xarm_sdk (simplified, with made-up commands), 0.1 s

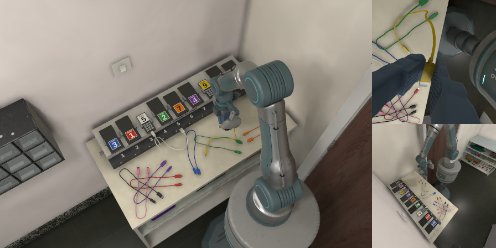R 400 -70 1089, -21 2 -98, -97 12 21, 14. Base. Camera -120 429 2403, 42 -24 -88, -55 -84 -3
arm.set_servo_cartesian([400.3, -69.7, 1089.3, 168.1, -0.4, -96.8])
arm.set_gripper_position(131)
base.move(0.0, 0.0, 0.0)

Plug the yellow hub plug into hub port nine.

arm.set_servo_cartesian([407.6, -74.7, 1143.1, 168.5, -0.5, -108.4])
arm.set_gripper_position(43)
base.move(-0.1, -0.1, 0.0)
